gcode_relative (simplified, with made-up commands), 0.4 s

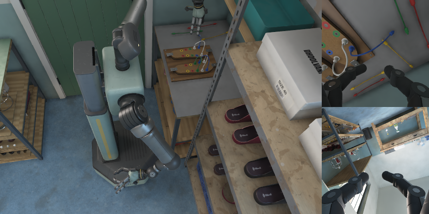R -78 -310 483, -99 9 -7, -11 -95 30, 22, tips 0 -21 145, 23 103 129, 0 19 147, -23 103 129. L 605 471 962, 26 -1 -97, 59 79 15, 30, tips 0 25 145, 23 -103 129, 0 -23 147, -23 -102 129. Base. Camera 48 -843 2089, 13 52 -84, 98 -18 4

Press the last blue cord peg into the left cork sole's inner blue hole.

T2 G91 G1 X10.3 Y27.8 Z-9.5 A-6.1 B1.6 C31.2 S30.2
